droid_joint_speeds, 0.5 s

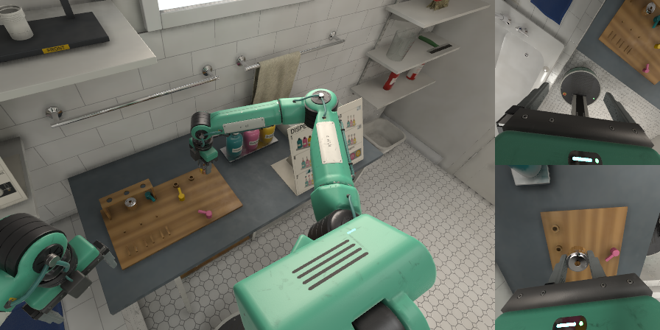R joints 104 61 -114 101 -86 76 -35, 574 -386 146, 0 1 -100, -96 29 0, 39. L joints 111 38 -85 117 -67 99 -99, 454 122 371, 0 0 -100, 0 -100 0, 110. Torso joints 599. Base. Camera 149 98 957, 29 -56 -78, -84 -54 8

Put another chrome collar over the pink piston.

[0.17, 0.31, 0.02, -0.24, 0.05, 0.23, -1.58, 1.00, 0.00, 0.00, 0.00, 0.00, 0.00, 0.00, 0.00, 0.00, 0.000, 0.000, 0.000, 0.000]
